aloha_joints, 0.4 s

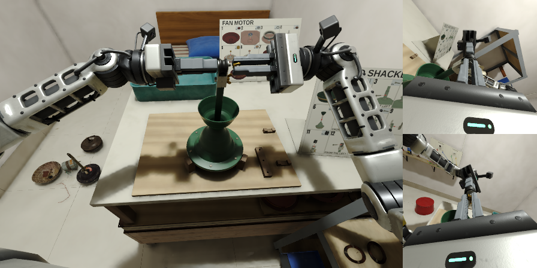R joints 47 20 -25 85 -59 79 -95, 464 -17 344, -21 98 0, 80 17 58, 10. L joints 51 51 -51 110 -41 34 -21, 453 40 344, 18 -98 1, -70 -12 70, 9. Torso joints 463. Base. Head 8 49. Camera 117 11 513, 65 10 -75, 15 -99 0
[0.893, 0.882, -0.887, 1.914, -0.721, 0.593, -0.358, 0.08, 0.813, 0.352, -0.434, 1.477, -1.036, 1.381, -1.655, 0.09, 0.463, 0.000, 0.000, 0.000, 0.146, 0.851]

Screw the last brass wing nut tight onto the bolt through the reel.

[0.907, 0.895, -0.908, 1.936, -0.743, 0.554, -0.325, 0.00, 0.813, 0.352, -0.434, 1.476, -1.036, 1.381, -1.655, 0.00, 0.463, 0.000, 0.000, 0.000, 0.144, 0.850]
